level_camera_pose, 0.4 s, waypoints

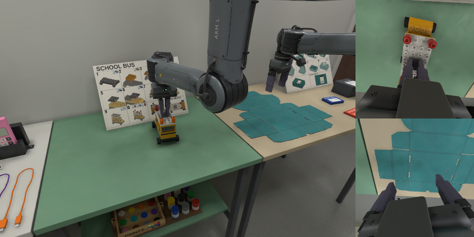R 444 366 894, 0 100 0, 80 0 60, 94. L -56 427 770, 0 100 0, 97 0 26, 14. Base. Camera 1332, 0 51 86, 100 0 0
R611592474500600500580500560094 L486607442500600500597500526014 B500500500

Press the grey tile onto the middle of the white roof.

L486610442
